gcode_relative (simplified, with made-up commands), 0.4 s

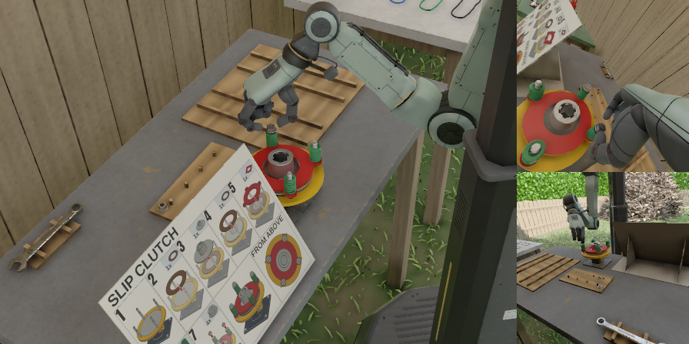R 203 450 151, 0 2 -100, -14 99 2, 16, tips 23 31 129, 23 81 130, 8 52 88, -13 48 79. Base. Camera -979 540 1149, 72 -3 -69, -11 -99 -6

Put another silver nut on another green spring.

G91 G1 X-20.6 Y56.7 Z15.3 A0.1 B0.0 C-1.0 S16.2
M100 (ring) 0.0 -0.1 1.0
